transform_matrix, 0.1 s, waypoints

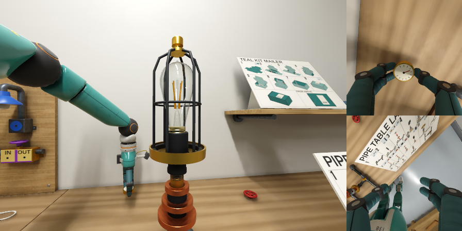R 477 -219 373, 0 0 -100, -5 -100 0, 66, tips 0 -42 146, 12 41 147, -12 41 147. L 520 460 57, 1 0 -100, -60 -80 0, 35, tips 0 27 145, 12 -25 146, -12 -25 146. Base. Head 32 0. Camera 185 48 337, 85 53 0, 53 -85 0
right matrix: 0.999 -0.046 -0.004 0.477 -0.046 -0.999 0.000 -0.219 -0.004 0.000 -1.000 0.373; gripper: 0.066; thumb: 0.000 -0.042 0.146; index: 0.012 0.041 0.147; middle: -0.012 0.041 0.147
left matrix: 0.802 -0.598 0.006 0.520 -0.598 -0.802 -0.002 0.460 0.006 -0.002 -1.000 0.057; gripper: 0.035; thumb: 0.000 0.027 0.145; index: 0.012 -0.025 0.146; middle: -0.012 -0.025 0.146
base: 0.000 0.000 0.000
head: 0.560 0.002

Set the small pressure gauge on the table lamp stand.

right thumb: 0.000 -0.043 0.146
left matrix: 0.675 -0.738 0.004 0.510 -0.738 -0.675 0.001 0.434 0.002 -0.004 -1.000 0.101; gripper: 0.020; thumb: 0.000 0.006 0.137; index: 0.012 -0.008 0.141; middle: -0.012 -0.009 0.141
head: 0.552 0.004
